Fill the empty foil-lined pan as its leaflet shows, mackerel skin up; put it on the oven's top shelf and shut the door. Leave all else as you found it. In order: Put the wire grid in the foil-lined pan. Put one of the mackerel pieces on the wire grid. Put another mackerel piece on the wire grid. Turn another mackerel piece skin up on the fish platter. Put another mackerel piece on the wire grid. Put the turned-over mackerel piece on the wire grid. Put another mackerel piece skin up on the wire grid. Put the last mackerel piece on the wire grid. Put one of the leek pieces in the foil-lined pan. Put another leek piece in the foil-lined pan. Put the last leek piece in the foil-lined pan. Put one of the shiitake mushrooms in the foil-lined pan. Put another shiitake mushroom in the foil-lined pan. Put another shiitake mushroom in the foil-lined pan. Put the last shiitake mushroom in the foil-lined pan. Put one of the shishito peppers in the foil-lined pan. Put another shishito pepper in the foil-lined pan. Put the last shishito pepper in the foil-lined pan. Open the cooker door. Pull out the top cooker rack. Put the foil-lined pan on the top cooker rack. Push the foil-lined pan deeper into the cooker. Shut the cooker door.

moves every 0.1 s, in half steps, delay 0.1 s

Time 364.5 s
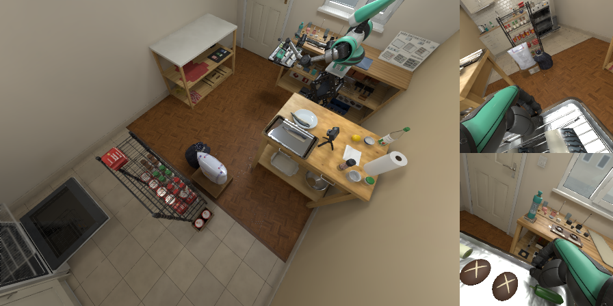C564 R708789764484596524554488583000t516542623i521553626m505554624r488554622l472555609e789761719 L632788690482597515553497585000t515460623i522448625m504447624r487447620l471448609e693746626

B546505535
Li498513494 B546505535
Rm501492496 B547505535
B547506535
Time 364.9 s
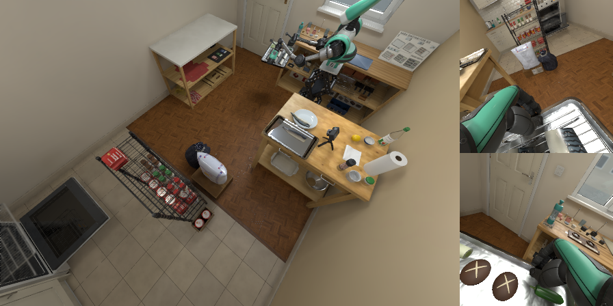C564 R680789766482596522545488588000t516542623i521553626m503554624r487554622l472555609e765761729 L612788684480597513545497589000t515459623i521447625m504447624r488447621l471448609e679746627

Li500515493r500504498l501503499 B547506535
B547506535
Li498512494m501510494 B547505535
Li495507497l501503499 B546505536
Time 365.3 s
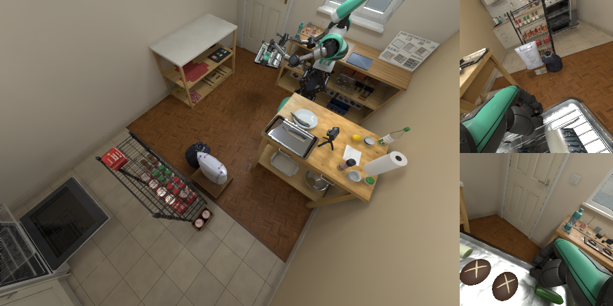C564 R652789765480596521536488592000t516542623i521553626m504554624r487554622l472555609e740761736 L592788677479597511536497593000t515460624i526448625m504448624r487447620l472448609e664746627

Li496508497r501503499 B546505536
Li498513494 B546505535
B547505534
Lt504468483i498515494m500512494l502505498 B546505534
